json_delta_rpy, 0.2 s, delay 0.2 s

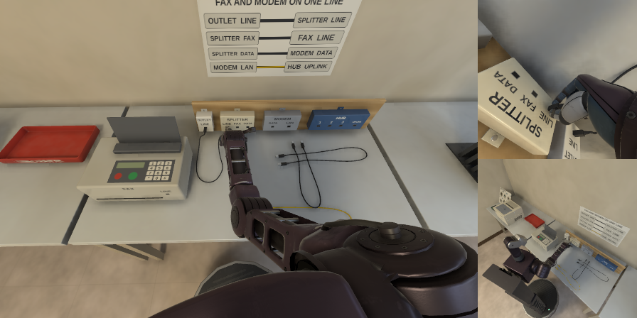R 666 -160 60, 99 -9 -14, -14 5 -99, 1, tips 10 29 104, 13 48 106, 5 38 54, -8 35 49, -18 34 44. Base. Head -19 55. Camera 120 -24 655, 54 -18 -82, -32 -95 0

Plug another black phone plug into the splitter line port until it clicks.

{"arm": {"grip": 0.20, "thumb": {"thumb_x": 0.5, "thumb_y": 1.1, "thumb_z": -0.5}, "index": {"index_x": 0.5, "index_y": -1.2, "index_z": 0.4}, "middle": {"middle_x": 0.1, "middle_y": -0.5, "middle_z": 0.9}, "ring": {"ring_x": 0.0, "ring_y": -0.2, "ring_z": 1.6}}}
